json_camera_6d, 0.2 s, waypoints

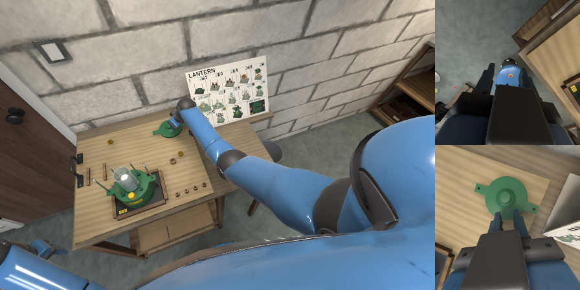R -208 -96 948, -39 23 89, 62 -65 44, 27. L -538 378 629, -8 53 84, 52 -70 49, 54. Base. Camera 815, 0 -56 -83
{"right": {"position": [-0.208, -0.096, 0.948], "rotation": [-0.677, -0.727, -0.110, 0.625, -0.648, 0.436], "gripper": 0.027}, "left": {"position": [-0.538, 0.378, 0.629], "rotation": [-0.848, -0.482, 0.221, 0.524, -0.698, 0.489], "gripper": 0.054}, "base": [0.000, 0.000, 0.000]}

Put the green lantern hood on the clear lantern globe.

{"right": {"position": [-0.211, -0.096, 0.950], "rotation": [-0.680, -0.726, -0.106, 0.625, -0.649, 0.435], "gripper": 0.027}, "left": {"position": [-0.541, 0.379, 0.632], "rotation": [-0.849, -0.479, 0.225, 0.524, -0.698, 0.488], "gripper": 0.054}, "base": [0.024, 0.017, 0.000]}
